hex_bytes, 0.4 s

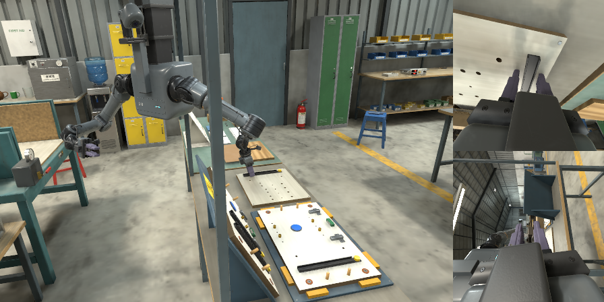R -650 517 1338, 80 0 -60, -12 98 -16, 24. L 116 790 1605, 23 97 5, -20 0 98, 38. Base. Camera 821, -1 37 93, 100 4 0

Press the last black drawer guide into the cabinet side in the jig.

800800800800800800BFE801800803800800800FFF800800800
